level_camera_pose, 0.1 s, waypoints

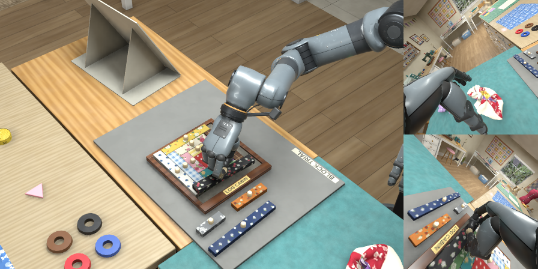R 46 1043 926, -5 100 -6, -57 -7 -82, 1, tips 17 32 107, 25 55 109, 6 45 63, -14 43 56. L 403 826 753, 0 100 0, 58 0 81, 96, tips 17 13 122, 29 -106 123, 6 -107 125, -18 -107 121. Camera 1114, 0 70 71, 100 0 0
R511761482495600494443493418001t500500500i500500500m500500500r500500500 L601707438500600500558500581096t500500500i500500500m500500500r500500500

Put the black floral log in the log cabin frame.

R514761481497600494452493413001t501505498i500495497r500499500
